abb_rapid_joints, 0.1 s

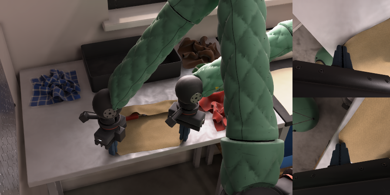R joints 108 -5 -103 106 -77 71 -39, 488 316 18, 1 2 -100, 56 83 2, 2. L joints 140 -4 129 133 63 38 -43, 449 556 17, 2 -2 -100, 82 -57 3, 2. Torso joints 549. Camera -356 519 943, 75 -7 -66, -9 -100 0
T_ROB_R: MoveAbsJ [108.2,-5.1,-102.5,106.3,-77.4,71.2,-38.6], vmax, fine, tool0;
T_ROB_R: g_MoveTo 2.1;
T_ROB_L: MoveAbsJ [139.8,-3.7,129.5,133.5,63.3,38.3,-42.9], vmax, fine, tool0;
T_ROB_L: g_MoveTo 1.8;
Set_torso [549.3];

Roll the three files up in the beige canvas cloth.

T_ROB_R: MoveAbsJ [109.4,-4.7,-101.1,107.0,-75.3,72.4,-36.0], vmax, fine, tool0;
T_ROB_R: g_MoveTo 0.0;
T_ROB_L: MoveAbsJ [139.7,-6.9,126.9,134.3,61.6,41.3,-37.3], vmax, fine, tool0;
T_ROB_L: g_MoveTo 0.0;
